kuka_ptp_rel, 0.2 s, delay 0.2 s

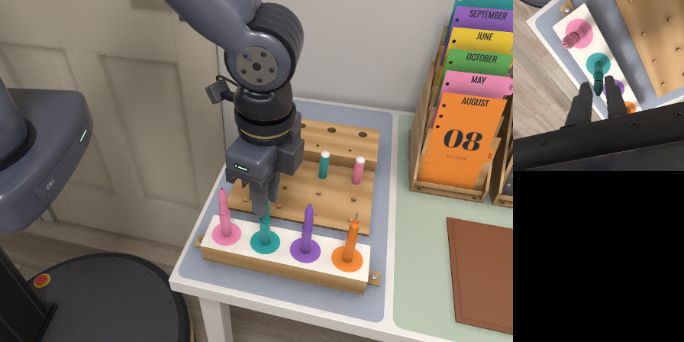R joints 7 43 91 0 46 -164, 504 -56 124, 0 0 -100, 40 92 0, 20. Torso joints 545. Base. Camera 535 -436 537, -8 72 -69, 100 10 -2

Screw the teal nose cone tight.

PTP_REL {A1 -0.06, A2 -0.29, A3 0.46, A4 -0.06, A5 -0.65, A6 21.19}
GRIP(9.5)
